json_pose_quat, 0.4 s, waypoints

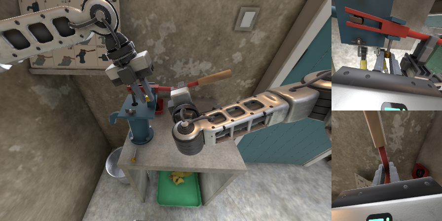R 488 -35 282, 100 1 0, 0 -35 -94, 15. L 423 78 281, 1 -34 -94, 1 -94 34, 16. Base. Head 3 41. Camera 124 4 494, 75 4 -66, 5 -100 0
{"right": {"position": [0.488, -0.035, 0.282], "rotation": [0.406, -0.582, 0.402, -0.578], "gripper": 0.015}, "left": {"position": [0.423, 0.078, 0.281], "rotation": [0.171, 0.985, 0.007, 0.005], "gripper": 0.016}, "base": [0.000, 0.000, 0.000], "head": [0.049, 0.720]}

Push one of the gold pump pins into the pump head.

{"right": {"position": [0.488, -0.036, 0.283], "rotation": [0.406, -0.583, 0.400, -0.578], "gripper": 0.000}, "left": {"position": [0.458, 0.078, 0.281], "rotation": [0.169, 0.985, 0.011, 0.004], "gripper": 0.000}, "head": [0.049, 0.718]}
